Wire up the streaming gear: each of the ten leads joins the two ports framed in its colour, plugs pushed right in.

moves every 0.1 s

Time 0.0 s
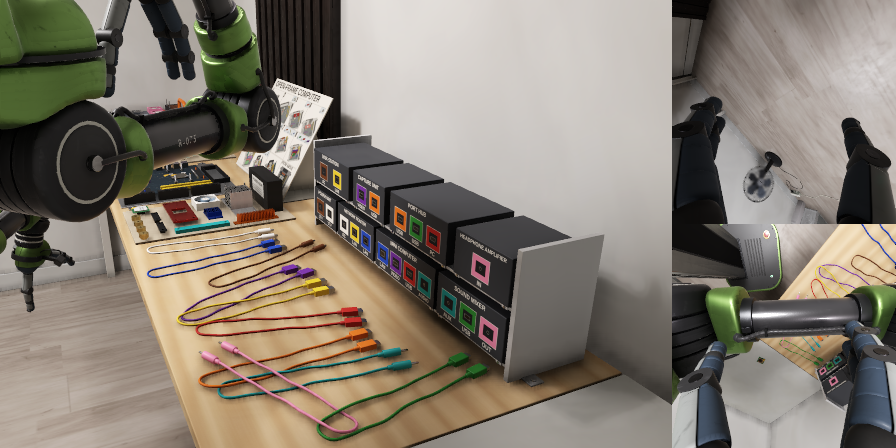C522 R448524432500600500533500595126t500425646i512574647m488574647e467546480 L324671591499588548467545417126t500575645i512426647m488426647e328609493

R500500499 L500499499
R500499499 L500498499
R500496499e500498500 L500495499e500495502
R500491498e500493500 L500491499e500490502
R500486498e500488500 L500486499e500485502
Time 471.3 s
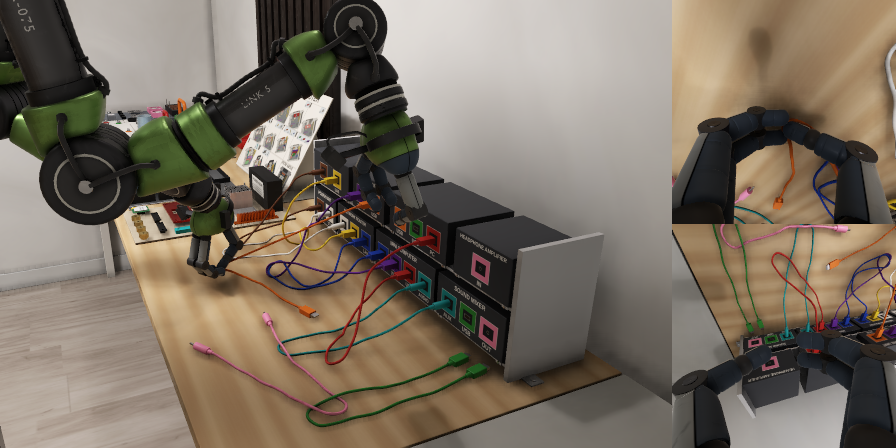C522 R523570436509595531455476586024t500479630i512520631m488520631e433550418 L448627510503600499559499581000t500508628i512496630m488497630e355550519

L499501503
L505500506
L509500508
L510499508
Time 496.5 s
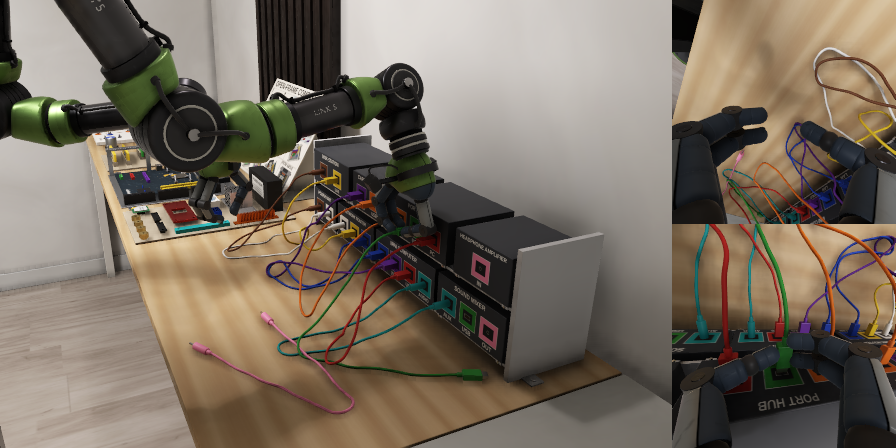C522 R531596484490597521442477578007t500487627i512511630m488512631e454540439 L451603522503600498558500581032t500525630i512476631m488476631e353550517

R505499502
R506499502500500500500
R507499503
R508499503
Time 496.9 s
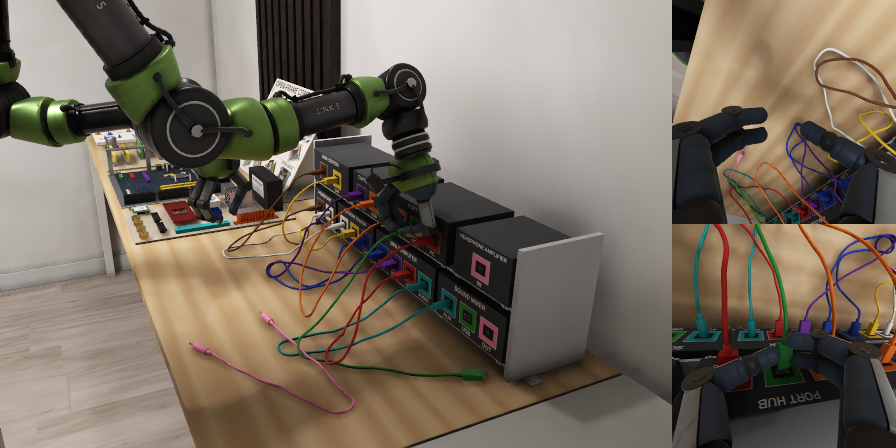C522 R532596484489597521442477578007t500488626i512511630m488513631e455540440 L450603522503600498558500581032t500525630i512476631m488476631e353550517

hold
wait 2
R508498504
hold
R509498504
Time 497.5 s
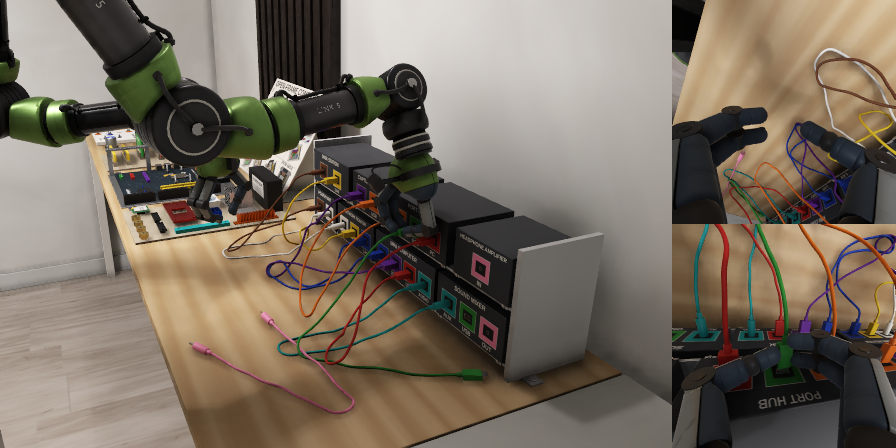C522 R532596484489597521442477578007t500488626i512511630m488513631e455539440 L450603522503600499558499581032t500525630i512476631m488476631e353550517

R510498505
R511498505
R512498506
hold
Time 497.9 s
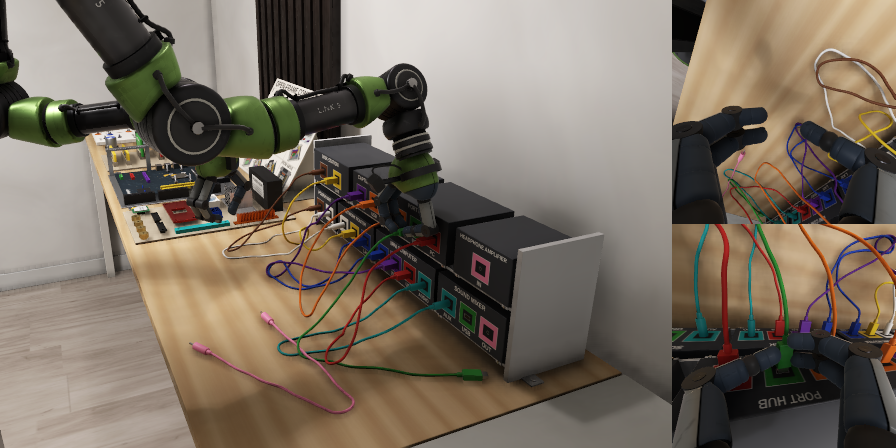C522 R532596484489597521442477578007t500489626i512512630m488513631e456539440 L450603522503600499558499581032t500525630i512476631m488476631e353550517

hold
hold
R502499501
R494500497
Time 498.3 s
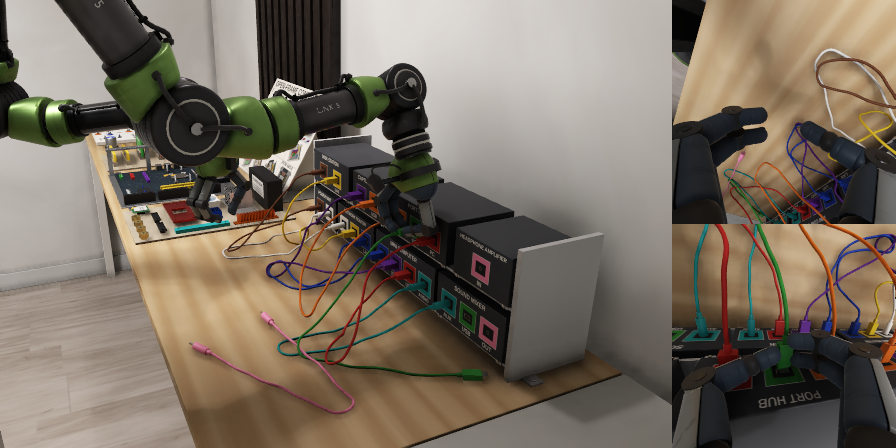C522 R532596484490597522442477578007t500488626i512511630m488513631e455539440 L450603522503600499558499581032t500525630i512476631m488476631e353550517

R490501495
R487501494500500500500
R487499494t500507497i500493496
R487498494
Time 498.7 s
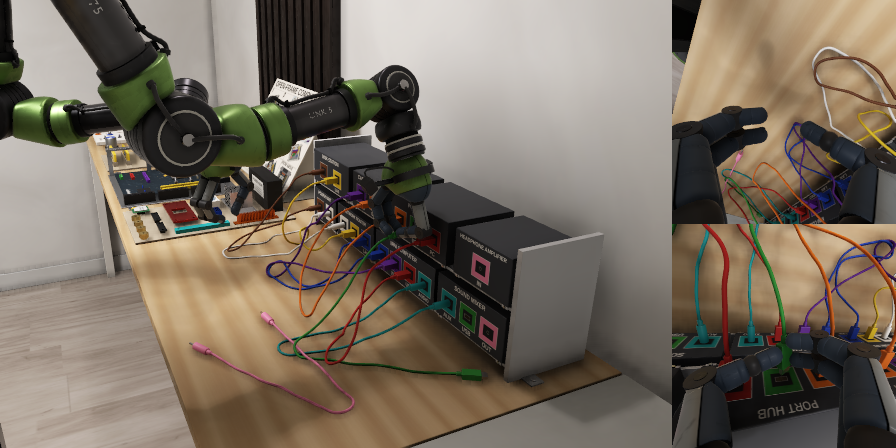C522 R529596483490597522442477578004t500490625i512510630m488512632e451542437 L451603522503600498558500581032t500525630i512476631m488476631e353550517

R490498495i500492495
R494499497
R497500499
hold
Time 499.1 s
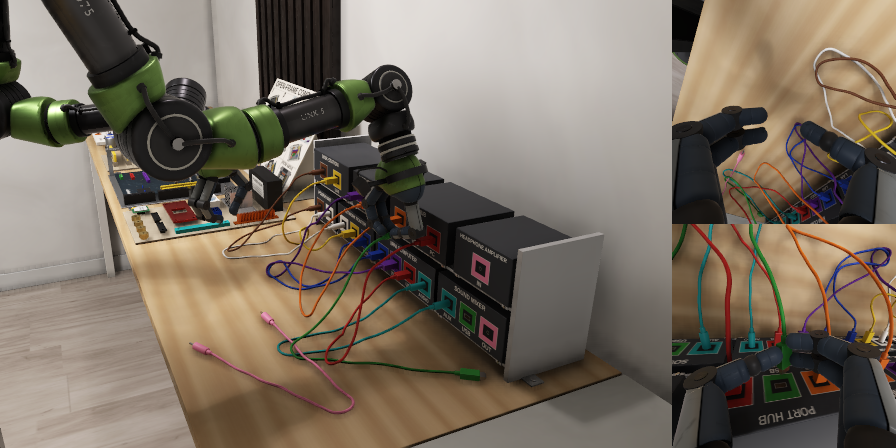C522 R527596482490597522442477578004t500490625i512510630m488512632e449543436 L451603522503600498558500581032t500525630i512476631m488476631e353550517

hold
hold
hold
hold
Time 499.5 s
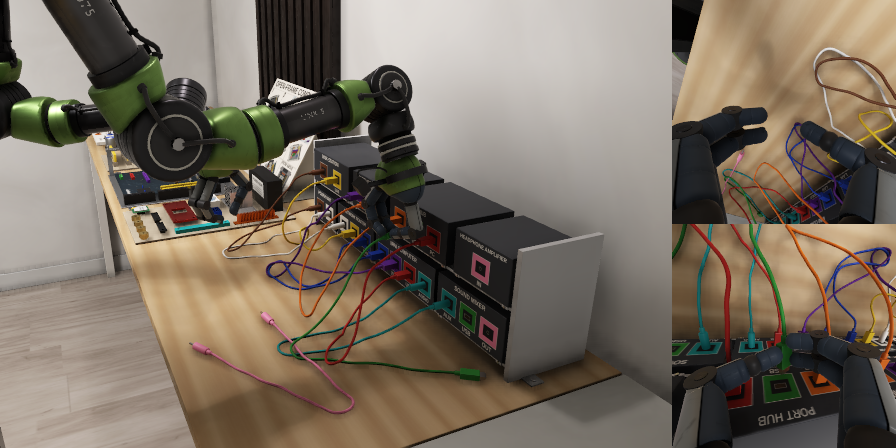C522 R526596482490597522442477578004t500490625i512510630m488512632e449543436 L451603522503600498558500581032t500525630i512476631m488476631e353550517

hold
R492498495
R484497490
R471496482501502500500
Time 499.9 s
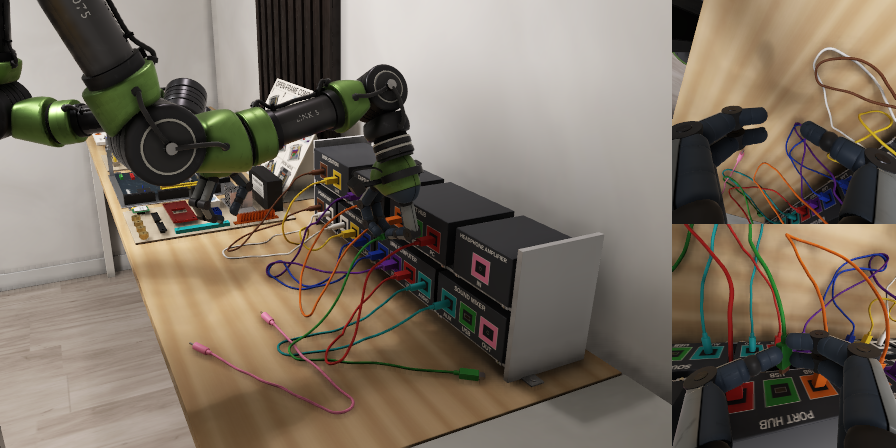C522 R524596480490597522442477578004t500490625i512510630m488512632e447544435 L451603522503600498558500581032t500525630i512476631m488476631e353550517

R465495475501504500500
R467497464502506500500
R477500454502507500500t500508496m500489493
R490504447502507500500
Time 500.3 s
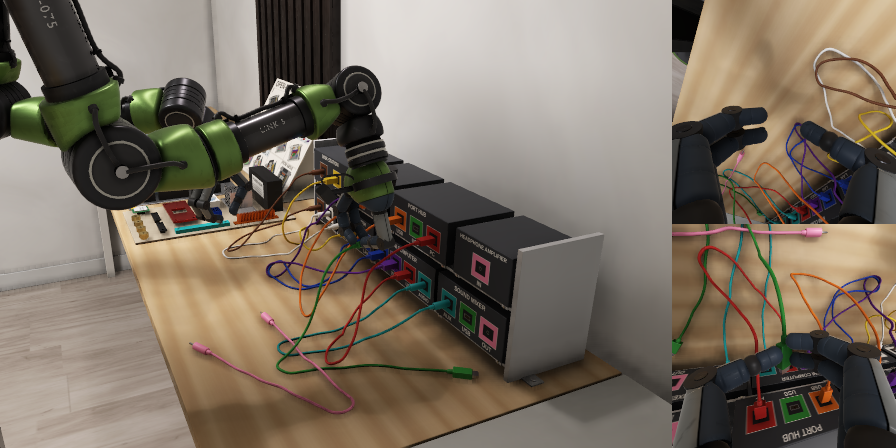C522 R514595467492597525447475581004t500490625i512510630m488513632e436549426 L451603522503600498558500581032t500525630i512476631m488476631e353550517

R500508445502508500500
R507512445502509500500
R511517448502509500500
R515526456502509500500
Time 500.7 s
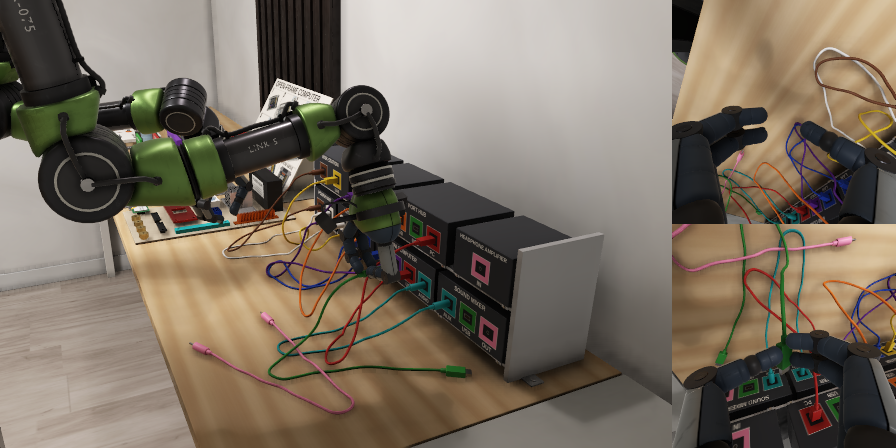C522 R517600449495596528456472585004t500490625i512511630m488513632e431550420 L451603522503600498558500581032t500525630i512476631m488476631e353550517

R519535466502509500500
R522543476502509499500
R523547482502509499500
R521547487502507499500
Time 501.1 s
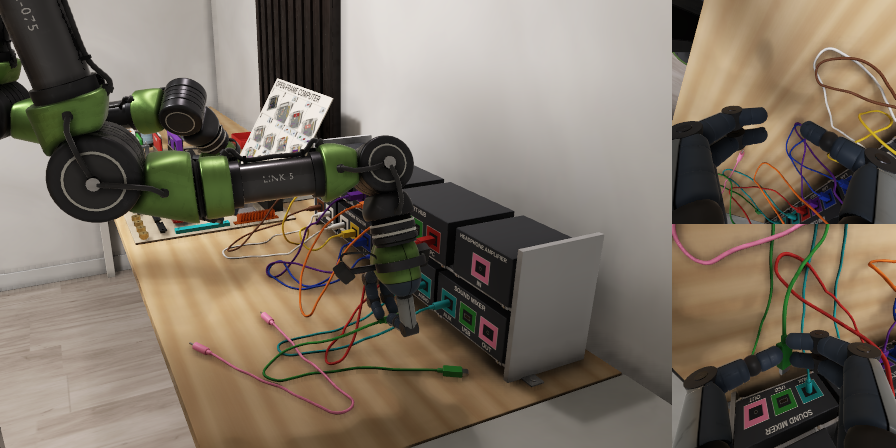C522 R523613441497595531464470588004t500490625i512511630m488513632e435549419 L451603522503600498558500581032t500525630i512476631m488476631e353550517

R518545490501506499500
R512539493501504499500
R506532496
R502522498500501499500
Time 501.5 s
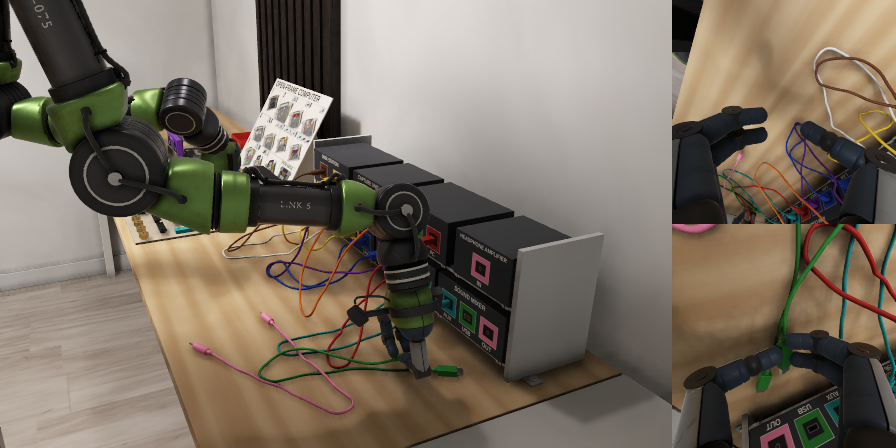C522 R529627439499594533469469590004t500490625i512511630m488513632e441548420 L451603522503600498558500581032t500525630i512476631m488476631e353550517

R500514499t500506497i500493496m500491495
R500507500t500502499i500498499m500497498
Rt500499500i500501500m500501500
Rt500498500i500502500m500502500
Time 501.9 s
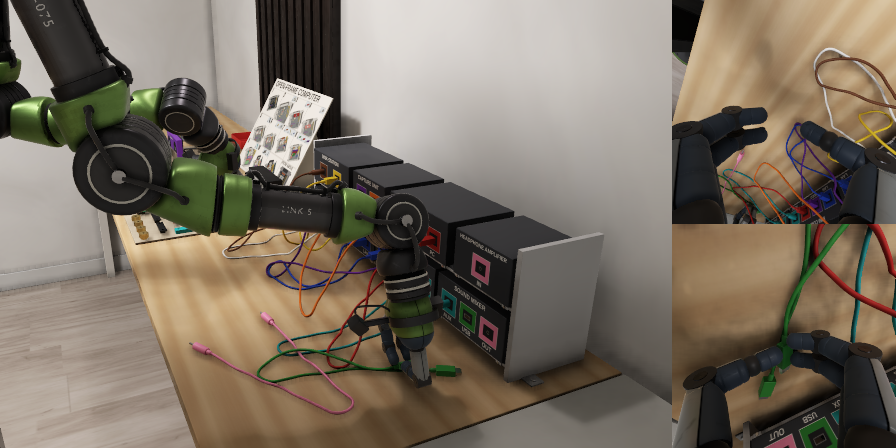C522 R529630438500595533469469590005t500490625i512511630m488513632e442548420 L451603522503600498558500581032t500525630i512476631m488476631e353550517

Rt500496501i500503500m500504500
Rt500495501i500504501m500504500
Ri500504500
Rt500499500i500503500m500502500
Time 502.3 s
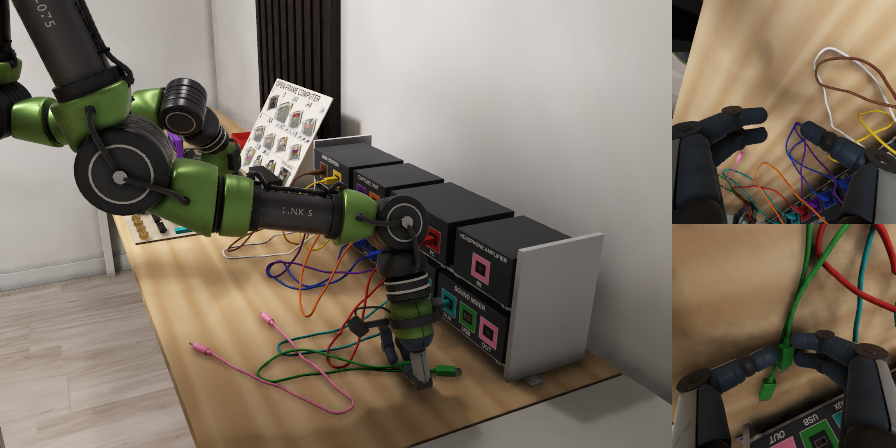C522 R529631439500595532469469590015t500485626i512516630m488517632e442548420 L451603522503600498558500581032t500525630i512476631m488476631e353550517

R499498500499501499500t500498501i500506500m500505500
R499498501491501499500t500494502i500507500m500506499
R499498502483502498500t500492502
R499498503477502497500t500493502
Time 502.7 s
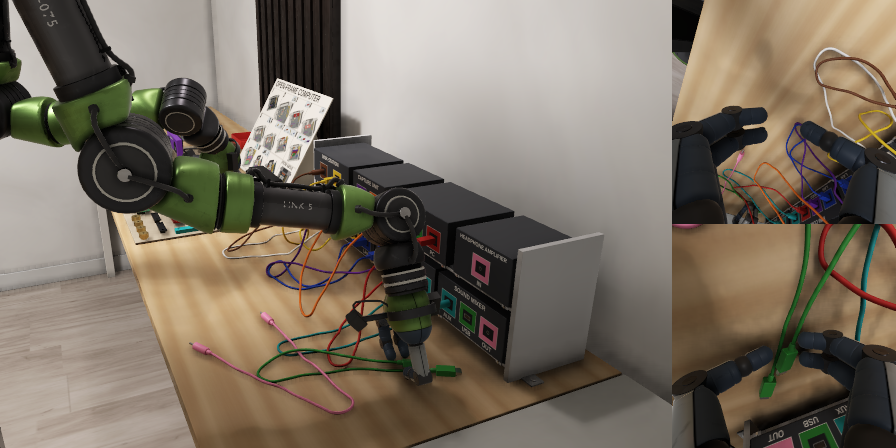C522 R529631439502598521470481593026t500479628i512522630m488523631e443547421 L451603522503600499558500581032t500525630i512476631m488476631e353550517

R499497503476502496500
R499497502482501497500t500498501
R499497501t500499501
hold
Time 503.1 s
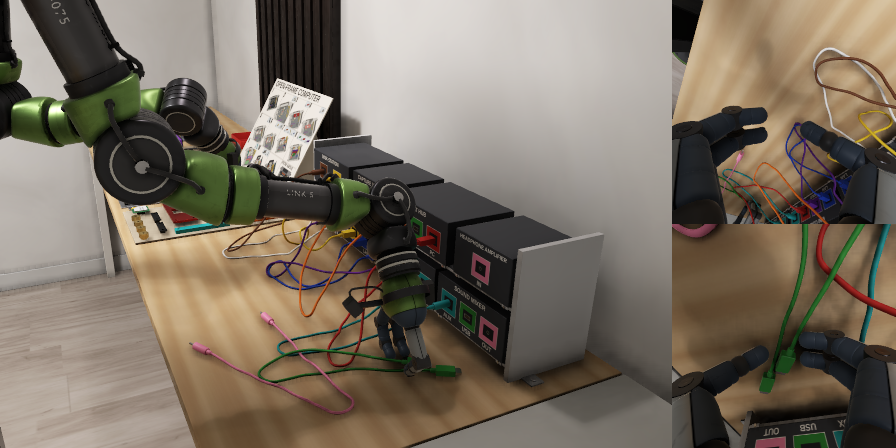C522 R529630439505600502471499596030t500476629i512523630m488523631e444547425 L451603522503600498558500581032t500525630i512476631m488476631e353550517

hold
hold
R499494500500504500500t500501500m500499500
R500489500500510499500
